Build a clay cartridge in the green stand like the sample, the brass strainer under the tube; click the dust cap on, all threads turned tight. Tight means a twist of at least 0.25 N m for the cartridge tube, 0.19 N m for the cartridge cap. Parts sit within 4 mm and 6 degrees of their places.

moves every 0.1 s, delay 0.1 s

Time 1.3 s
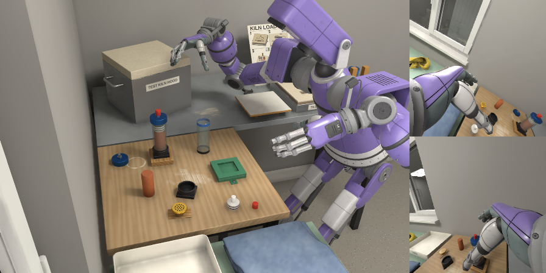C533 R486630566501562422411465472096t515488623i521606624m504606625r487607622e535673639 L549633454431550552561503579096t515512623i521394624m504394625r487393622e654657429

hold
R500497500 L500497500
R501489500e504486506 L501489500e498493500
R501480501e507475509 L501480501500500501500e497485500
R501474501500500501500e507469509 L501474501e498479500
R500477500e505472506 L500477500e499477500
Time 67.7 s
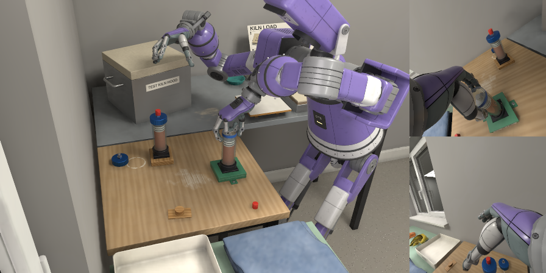C533 R474618544512562422416465459096t515488623i521606624m504606625r487607622e515658628 L518671514500600500594500534053t515487624i523419626m507419626r490460566e565596455

L500501501
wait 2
Lt500499500m500501500
Lt500495500i500505500m500505500
L500500500500501500500
L500500500500502500500t500495500i500505500m500505500
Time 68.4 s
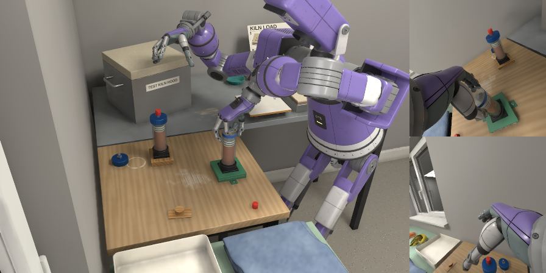C533 R474618544512562422416465459096t515488623i521606624m504606625r487607622e515658628 L518671514500600500594500534048t515485624i523422626m507422626r490460566e564596455

Lt499500500i500505500m500506500
L500500499500501500500i500501500m500501500
L499500499500502500500t500494499i500503499m500503499
L499501500500504500500t501487498i500504499m499504498r500500497
L500500500500508500500t501484498i500506499m499506498
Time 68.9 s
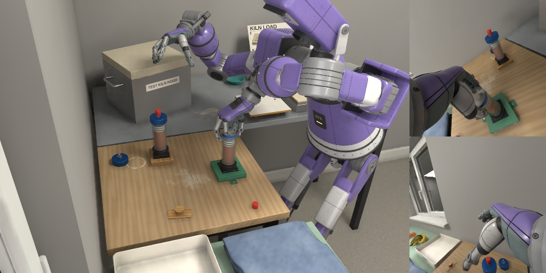C533 R474618544512562422416465459096t515488623i521606624m504606625r487607622e515658628 L517671514500600500595500530044t515484624i524425625m507425626r490460566e565596454

L500500500500519500500r500500497
L499500500501531500500t500485498i499508499m500507498r500500497e518505477
L499500500501543500500
L500501500500551500500r500500497e525501476
L500501500500549500500r500499497
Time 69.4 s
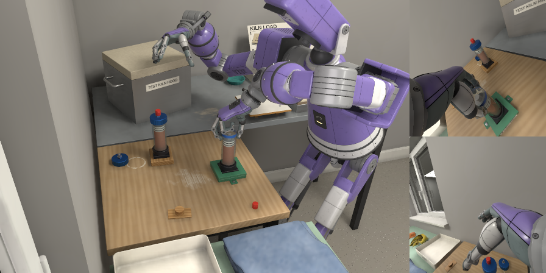C533 R474618544512562422416465459096t515488623i521606624m504606625r487607622e515658628 L517671514501600500598499480042t516482624i523426625m506426625r490460561e574598443

L500500500500541500500
L500500500501537500500
L500500500501536500500r500499498e499518493
L499500500500536500500
L500500501500536501500
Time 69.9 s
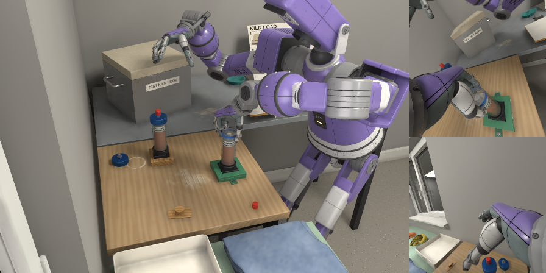C533 R474618544512562422416465459096t515488623i521606624m504606625r487607622e515658628 L517671514501600500561500421042t516482624i523426625m506426625r490458557e576605439

L500500501500541500500r500499499e485540500
L500500500500548500500
L500500501500556500500e470529522
L501500501501559500500
L501500501500559500500e463512540
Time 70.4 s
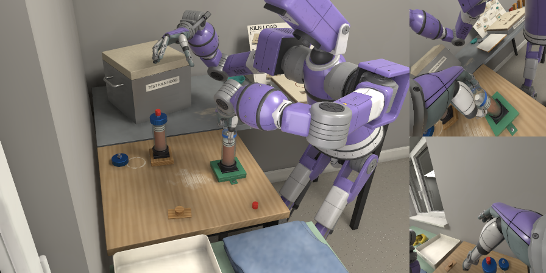C533 R474618544512562423416465459096t515488623i521606624m504606625r487607622e515658628 L517671514500600500484500401042t516482624i523426625m506426625r490457556e564622445

L501500501500560500500
L501500501499554500500e471501543
L501500501499546500500t498485498
L500500500499532500500
L500500500499516500500
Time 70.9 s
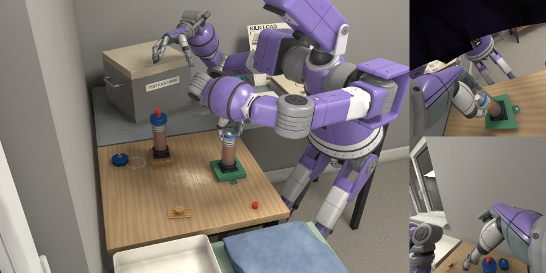C533 R474618544512562422416465459096t515488623i521606624m504606625r487607622e515658628 L518671514500600501412500453042t515483625i523426625m506426625r490457556e551624464

hold
hold
hold
L500500500499499500500t500492499i500504500m500503500
L500500500500496500500t500501500i500501500m500501500
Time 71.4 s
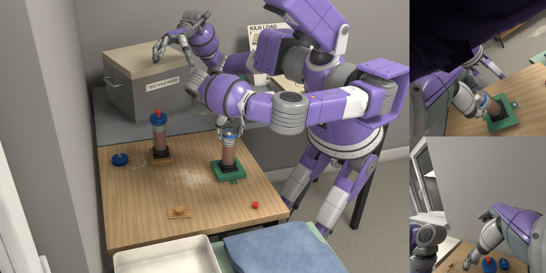C533 R474618544512562422416465459096t515488623i521606624m504606625r487607622e515658628 L517671514500600500408500460042t515482625i524426626m506426625r490457556e551624465

L500500500500487500500i500499500m500499500e504499491
L500500500500476500500t500501500i500498500m500499500
L500500499500463500500t500502500i500498500m500498500e516499471
L500500499500454500500t500503500i500497500m500497500
L500500499500450500500t500504500i500496500m500495500r500501504e529495461
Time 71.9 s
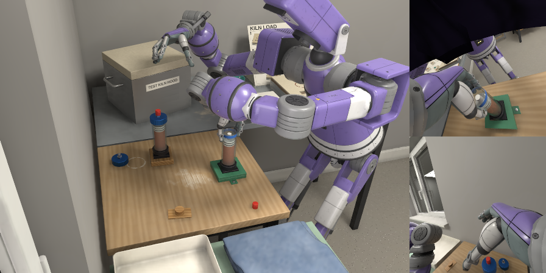C533 R474618544512562422416465459096t515488623i521606624m504606625r487607622e515658628 L517671514500600499432499427047t515485625i524423626m506423626r490457556e557623454

L500500499501449500500t500502500m500497500r500502506
L500500499501448500500r500502507e534486465
L500500499501449500500r500501505
L500499500500451500500r500500504e527471481
L501499500500452500500e524459490
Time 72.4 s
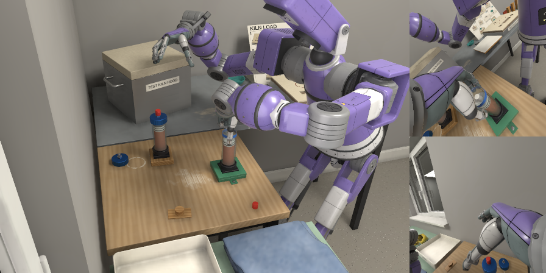C533 R474618544512562422416465459096t515488623i521606624m504606625r487607622e515658628 L517671514500600499516499401053t514488625i524419626m506420626r490460564e572615439

L501500501501458500500e516449504
L500499501501465501500
L500500500501469500500
L501500500500469500500e502472514
L501501500500467499500e497497504
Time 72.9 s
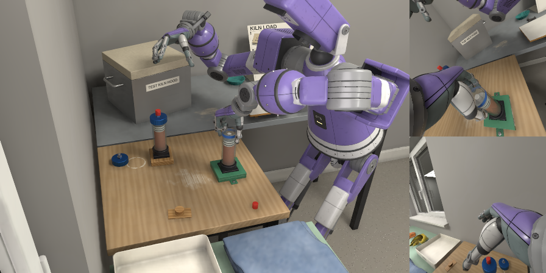C533 R474618544512562422416465459096t515488623i521606624m504606625r487607622e515658628 L518671514500600500574500432053t514488625i524419626m506420626r490459565e578592444

L500500501500466500500e492513499
L498499500500462501500
L499499501500455501500
L499499501500453501500
L499500501500456500500e475493532
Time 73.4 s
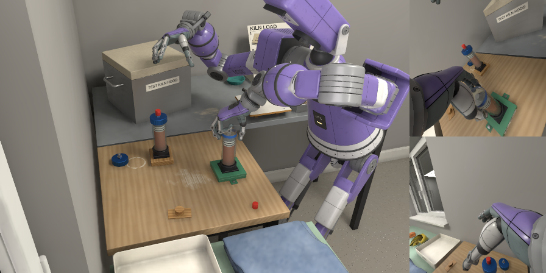C533 R474618544512562422416465459096t515488623i521606624m504606625r487607622e515658628 L518671514500600500600500495053t514488625i524419626m506420626r490459565e570595449

L500500500500466500500
L500500500499481500500
hold
L500500500
hold
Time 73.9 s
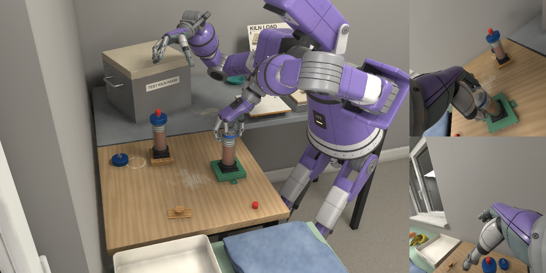C533 R474618544512562422416465459096t515488623i521606624m504606625r487607622e515658628 L518671514500600500594500534053t514488625i524419626m506420626r490459565e565593457

Lt501495500i500505500m500506500
L500500500500501500500
Lt500495500i500506500m500506500
L500500500501502500500t500496500i500506500
Lt500500499i500502499m500501499
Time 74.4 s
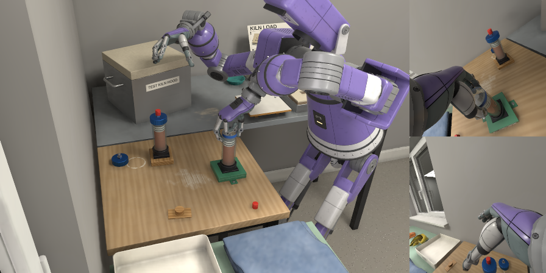C533 R474618544512562422416465459096t515488623i521606624m504606625r487607622e515658628 L517671514500600500595500532044t515484625i524425626m506425626r490459565e565593456

L500500500500502500500t500494499i499503499m500503499
L500500500500503500500t501488498i499505499m500506498r500500497
L500500500500505500500t501484498i499508499m500508498
L499500500500511500500r500500497
L499500500500523500500r500500497e513502483
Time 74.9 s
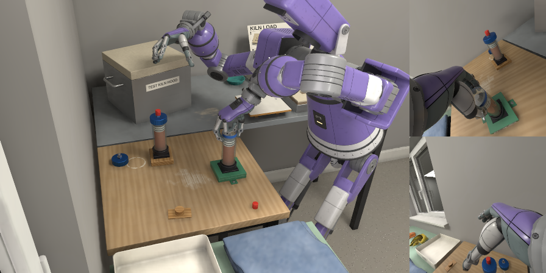C533 R474618544512562422416465459096t515488623i521606624m504606625r487607622e515658628 L517671514500600500597500524042t516483624i524426625m506426625r490459562e566594454

L500500500500536500500t500485497
L500500500500548499500r500500497e525506471
L500501500500550499500e523498479
L500500500501544500500r500499497
L500500500501537500500
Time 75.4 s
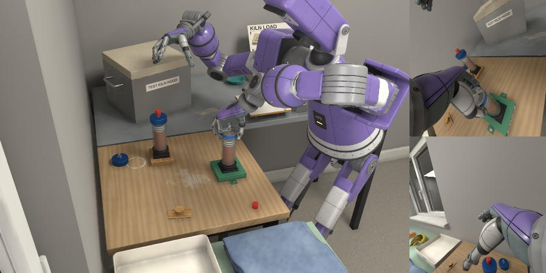C533 R474618544512562422416465459096t515488623i521606624m504606625r487607622e515658628 L517671514501600500587499451042t516483624i524426625m506426625r490459558e576595443

L500500500500535500500e501520489
L500500501500536501500r500499499e497545482
L500500501500538501500e492561483
L501500500501541500500e487565493
L501500500500547500500
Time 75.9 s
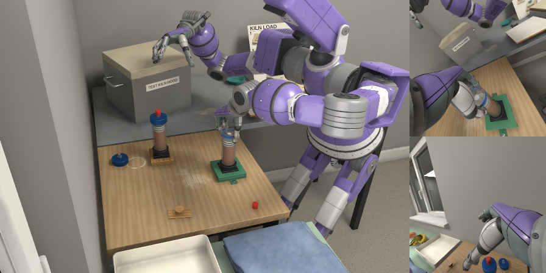C533 R474618544512562423416465459096t515488623i521606624m504606625r487607622e514658628 L517671514500600500539500408042t516483624i524426625m506426625r490457556e574617437

L500500500500554500500
L500500501500558500500
L501500501500559500500e463510539
L501500501500559501500e466499542
L501500500499557501500e470492543
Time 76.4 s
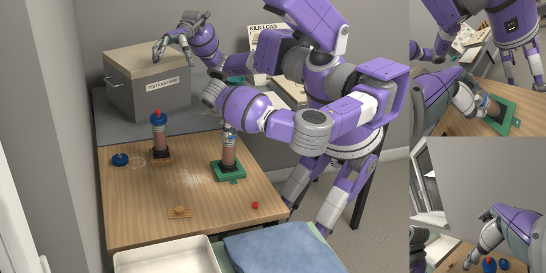C533 R474618544512562422416465459096t515488623i521606624m504606625r487607622e515658628 L518671514500600501445501417042t516483624i524426626m506426625r490457556e559628452

L500500500499550500500e474490541
L500500500499540500500e482484533
L500499500499523501500t499485498r500499499
hold
hold
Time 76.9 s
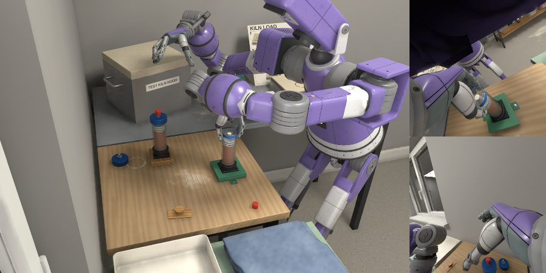C533 R474618544512562422416465459096t515488623i521606624m504606625r487607622e515658627 L518671514500600501408500460042t515483624i524426626m506426625r490457556e551623465

L500500500499500500500
hold
Lt499489498i500506499m500505499
L500500500500499500500t500496500i500502500m500502500
L500500500500496500500t500501500i500499500m500499500
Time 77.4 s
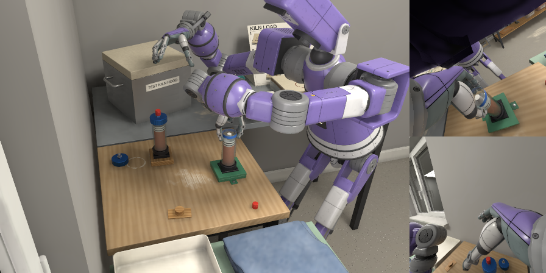C533 R474618544512562422416465459096t515488623i521606624m504606625r487607622e515658628 L518671514500600500408500460043t515483624i524426626m506426626r490456555e551623465

L500500500500487500500t500501500i500498500m500499500
L500500500500476500500t500501500i500498500m500498500e510499481
L500500499500464500500t500502500i500497500m500497500
L500500499500454500500t500504500i500495500m500494500r500501502e524496463
L500500499500449500500t500503500r500501505
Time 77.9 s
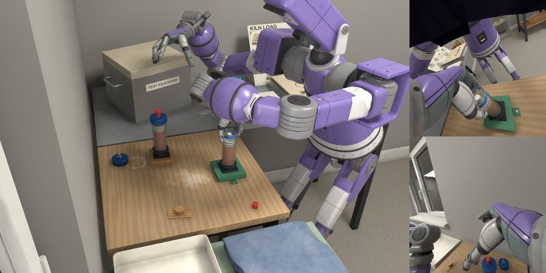C533 R474618544512562422416465459096t515488623i521606624m504606625r487607622e515658628 L518672514500600500438500421050t515487625i524421626m506422626r490457556e557622454

L500500499500448500500t500501500r500501505
L500500499500448500500r500501505e533486466
L500500499500448500500t500499500r500501505
L500500499500451501500r500501504e527469481
L500499500501452501500r500501503
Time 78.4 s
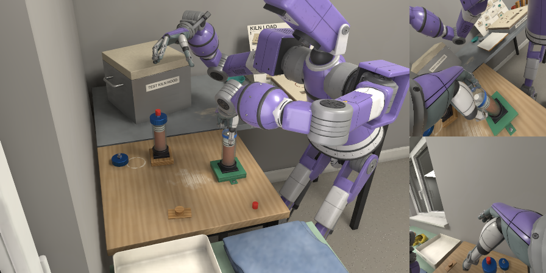C533 R474618544512562422416465459096t515488623i521606624m504606625r487607622e515658628 L518672514501600499524499403054t515488625i524419626m506419626r490459564e572613439

L501499500501459501500e517451503
L501499501501466500500e510446515
L500499500501470500500
L500500500500471500500e502463522
L501501500500470499500e499489509
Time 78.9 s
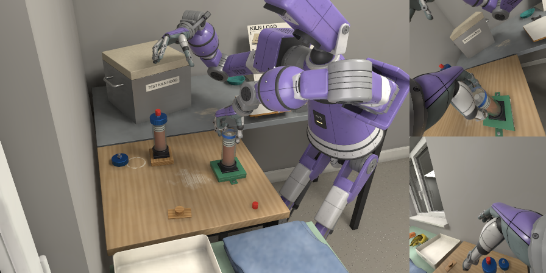C533 R474618544512562422416465459096t515488623i521606624m504606625r487607622e515658627 L518671514500600500576500435054t515487625i524419626m506419626r490460566e578589446

L500500501500469500500e494512497
L499499500500467501500
L498499500500461501500
L499500501500454500500
L499500502500454500500e476493531
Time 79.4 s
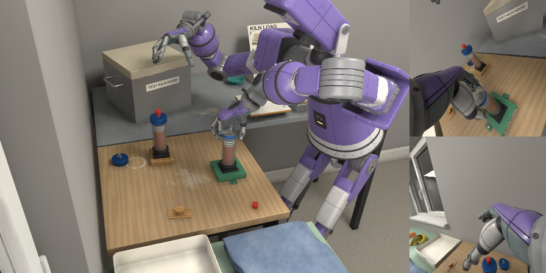C533 R474618544512562422416465459096t515488623i521606624m504606625r487607622e515658627 L518671514500600500600500495054t515487625i524419626m506419626r490460566e572593449

L500500501500459500500
L500500500500474500500
L500499500500489500500
hold
hold
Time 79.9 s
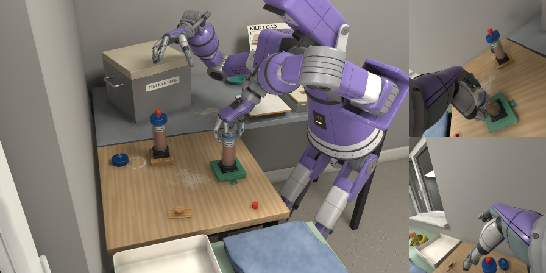C533 R474618544512562422416465459096t515488623i521606624m504606625r487607622e514658628 L518671514500600501594500534054t515487625i524419626m506419626r490460566e566591458

L500501500500501500500t500498500i499502500m501503500
Lt500495500i499505500m501505500
L500500500500502500500i500505500m500506500
L500500500t500495500i500506500m500506500
L500500500500502500500t500496500i500506500m500501500
L500500500500502500500t500498499i500502499m500502499
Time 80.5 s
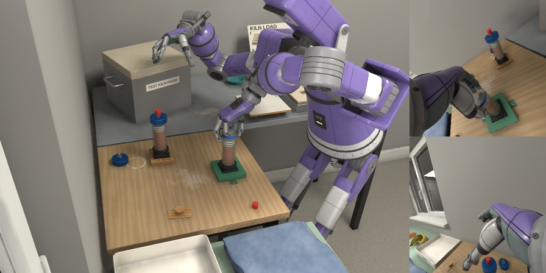C533 R474618544512562422416465459096t515488623i521606624m504606625r487607622e514658628 L518671514500600500595500532044t515483625i524425626m506424626r490460566e566591457

L500500500500504500500t500493499i500503499m500504498r500500499
L500500500500508500500t501487498i499506499m500507498r500500497
L500500500500519500500t501485498i499507499m500507498e510501486
L500500500500531500500i499508499m500508498r500500497
L500500500500544500500t500485497r500500497e523506471
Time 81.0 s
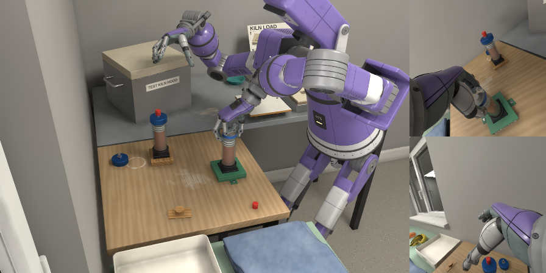C533 R474618544512562422416465459096t515488623i521606624m504606625r487607622e515658627 L518671514500600500599500512042t516482624i524425625m506425625r490459563e570592452

L500501500500550499500e523501477
L500500499500546500500r500500497e518494488
L500500500501539500500
L500500500501533500500r500499497e504513489
L499500500500533500500e499539479
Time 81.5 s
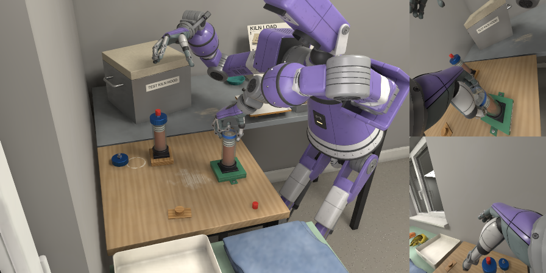C533 R474618544512562422416465459096t515488623i521606624m504606625r487607622e515658628 L518672514501600500580499440042t516482624i524426625m506425625r490459559e577593444

L500500500500536500500e495560476
L500500500500538500500r500499499e491569483
L500500500500543500500
L500500500500549500500
L500500500500556500500
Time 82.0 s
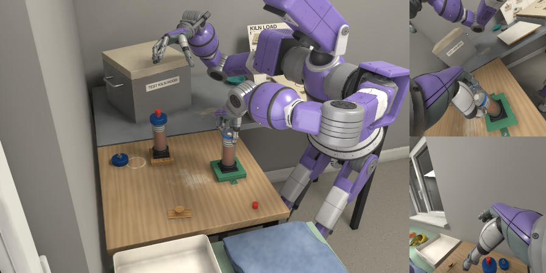C533 R474618544512562423416465459096t515488623i521606624m504606625r487607622e514658628 L518672514501600500525500403042t516482624i524426625m506425625r490458556e571621439

L500500500500558500500
L501500500500560501500e464510540
L500500501500558501500
L500500501499554500500e472492543
L500500500499548500500e478485538
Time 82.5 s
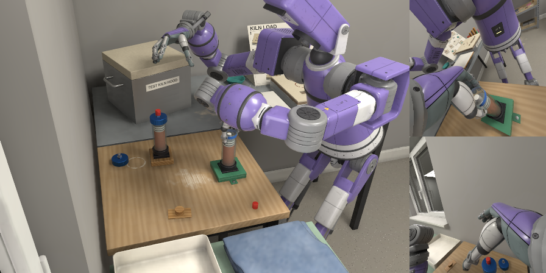C533 R474618544512562422416465459096t515488623i521606624m504606625r487607622e515658627 L518672514500600501431501428042t516482624i524426625m506425625r490458556e555627458

L500499500499534500500
L500499500498518500500
Lt499485498r500499499
hold
hold
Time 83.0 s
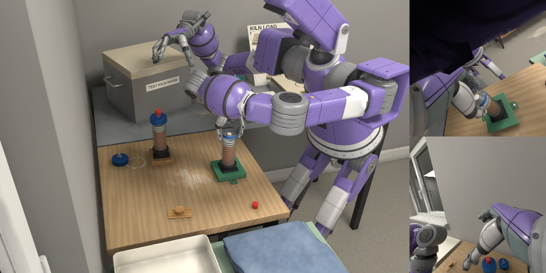C533 R474618544512562422416465459096t515488623i521606624m504606625r487607622e515658627 L518672514501600500408501460042t515482624i524426625m506425625r490457556e551624465

hold
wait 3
L500499500500499500500t499492498i500504499m500504499
L500499500500496500500t500499500i500501500m500501500
L500499500500487500500t500501500i500499500m500499500
L500499500500476500500t500501500i500498500m500498500e510498481
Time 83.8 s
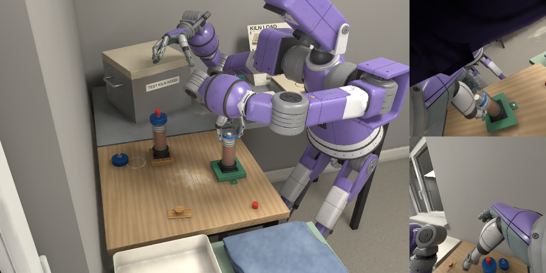C533 R474618544512562422416465459096t515488623i521606624m504606625r487607622e515658627 L518672514500600499410500457044t515484624i524425626m506425626r490457555e552624463

L500500500500463500500t501502500i500498500m500498500
L500500500500454500500t501502500i500497500m500498500e525499462
L500500499501449501500t500503500i500495500m500496500r500501503
L500500499501449501500t500502500r500501505e533492461
L500500499500449500500r500501505
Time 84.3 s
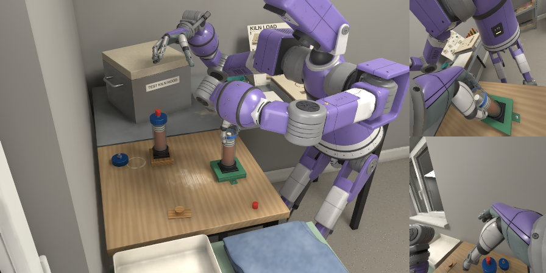C533 R474618544512562422416465459096t515488623i521606624m504606625r487607622e515658627 L517672514500600499462499408052t515487624i524420626m507420626r490457557e564623446

L500499500500448500500r500501505e531477473
L501500500501448500500r500501505
L501500500501449501500r500501504e525453491
L501500500501457501500r500501503
L500499500501465500500e509450514
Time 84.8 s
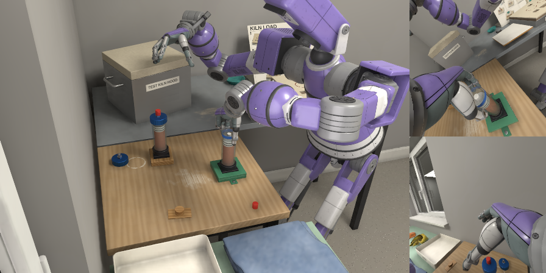C533 R474618544512562422416465459096t515488623i521606624m504606625r487607622e515658627 L518672513500600499549499413054t515488624i524419626m507419626r490459565e577604439

L500500501501469500500e504459518
L501500500500468499500e500481511
L501500501500466499500e495507500
L499500500500464500500e490515500
L498499500500458501500
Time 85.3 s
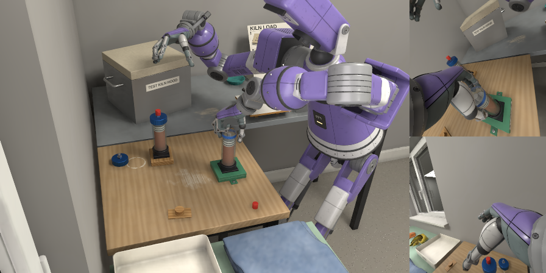C533 R474618544512562422416465459096t515488623i521606624m504606625r487607622e515658627 L518672514501600500589499455054t515488624i524419626m507419626r490460566e576597443

L499499501500453501500
L500499501500453501500e475492530
L500500501499458500500
L500500500499472500500
L500500500500488500500
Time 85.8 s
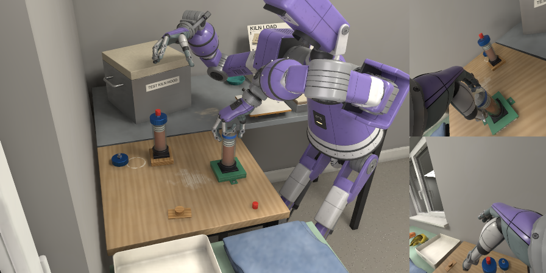C533 R474618544512562422416465459096t515488623i521606624m504606625r487607622e514658628 L518671514500600500596500528054t515488624i524419626m507419626r490460566e565595455

hold
hold
hold
hold
hold
L500501500
